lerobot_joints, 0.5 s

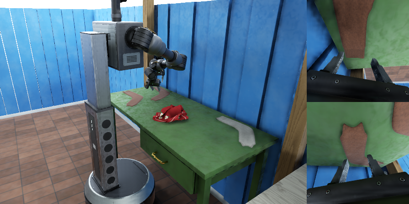R joints 63 -4 -105 93 -53 -58 139, 443 116 868, 50 30 -81, -52 85 0, 50. L joints 80 22 -114 66 -67 -12 20, 613 315 868, 12 25 -96, -90 45 1, 73. Torso joints 846. Base. Camera -619 -1319 1448, 55 76 -36, 81 -58 0
{"right_j1.pos": 63.3, "right_j2.pos": -4.3, "right_j3.pos": -105.2, "right_j4.pos": 93.3, "right_j5.pos": -53.1, "right_j6.pos": -58.3, "right_j7.pos": 138.9, "right_grip.pos": 45, "left_j1.pos": 80.4, "left_j2.pos": 22.1, "left_j3.pos": -114.3, "left_j4.pos": 65.8, "left_j5.pos": -66.6, "left_j6.pos": -12.0, "left_j7.pos": 20.3, "left_grip.pos": 66, "t1.pos": 845.5, "forward.pos": 0.0, "left.pos": 0.0, "turn_left.pos": 0.0}

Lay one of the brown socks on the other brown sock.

{"right_j1.pos": 62.3, "right_j2.pos": -4.8, "right_j3.pos": -112.6, "right_j4.pos": 88.6, "right_j5.pos": -40.2, "right_j6.pos": -56.2, "right_j7.pos": 132.3, "right_grip.pos": 45, "left_j1.pos": 75.7, "left_j2.pos": 17.2, "left_j3.pos": -116.5, "left_j4.pos": 51.5, "left_j5.pos": -61.0, "left_j6.pos": -8.5, "left_j7.pos": 12.8, "left_grip.pos": 46, "t1.pos": 845.6, "forward.pos": 0.0, "left.pos": 0.0, "turn_left.pos": 0.0}
